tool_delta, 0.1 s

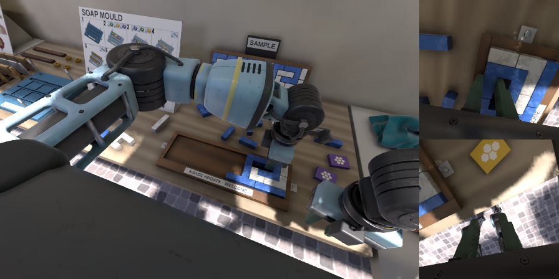R 233 394 72, 1 100 1, 83 0 -56, 30. L 176 432 244, 0 100 0, -35 0 -94, 19. Base. Head 21 53. Camera 1328, 0 80 60, 100 0 0

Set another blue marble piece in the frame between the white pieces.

R500500500 L500500501500500500515 B500500500
